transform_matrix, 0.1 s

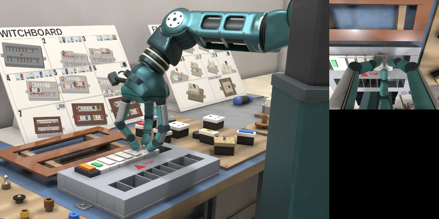R 217 270 53, 1 0 -100, 26 -97 0, 19, tips 0 -18 152, 15 9 152, -16 9 152. Base. Camera -674 335 340, 97 -11 -23, -11 -99 4
matrix: 0.966 0.258 0.007 0.217 0.258 -0.966 0.001 0.270 0.007 0.001 -1.000 0.053; gripper: 0.019; thumb: 0.000 -0.018 0.152; index: 0.015 0.009 0.152; middle: -0.016 0.009 0.152
base: 0.000 0.000 0.000

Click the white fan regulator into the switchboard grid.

matrix: 0.966 0.258 0.008 0.218 0.258 -0.966 0.000 0.269 0.008 0.002 -1.000 0.041; gripper: 0.020; index: 0.016 0.009 0.152
